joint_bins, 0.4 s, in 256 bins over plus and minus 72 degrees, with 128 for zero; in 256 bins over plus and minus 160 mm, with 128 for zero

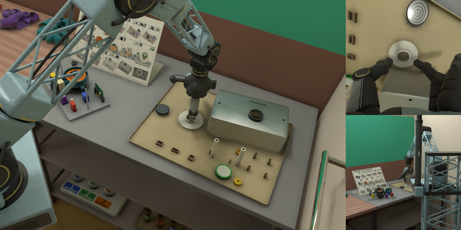R joints -8 44 10 96 -11 41 -34, 744 181 922, 0 0 -100, 55 84 0, 54, tips 0 -40 176, 30 125 157, 0 38 178, -30 122 159. Torso joints 552. Base. Camera 196 -561 1823, 37 59 -72, 89 -44 9

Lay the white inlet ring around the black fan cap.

127 132 127 128 127 124 129 90 128 128 128 128 128 128 128 128 128 128 128 128 128 128 128 128
